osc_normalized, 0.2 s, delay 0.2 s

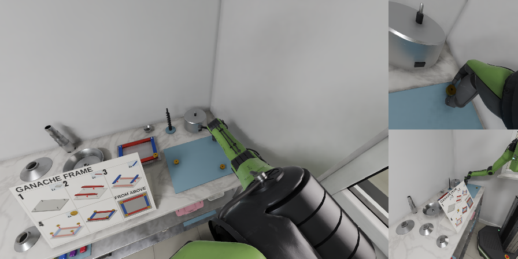R 517 -533 27, -1 0 -100, 49 -87 -1, 25, tips 15 19 125, 15 75 125, 7 43 74, -10 40 66. Base. Head -38 48. Camera 112 -49 776, 53 -41 -74, -62 -79 0

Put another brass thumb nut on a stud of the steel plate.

[0.000, 0.000, 0.000, 0.000, 0.000, 0.000, 0.57, 0.006, 0.046, 0.000, 0.003, -0.027, -0.001, 0.000, 0.000, 0.000, 0.000, 0.000, 0.000, 0.000, 0.000, 0.000, 0.000, 0.000]
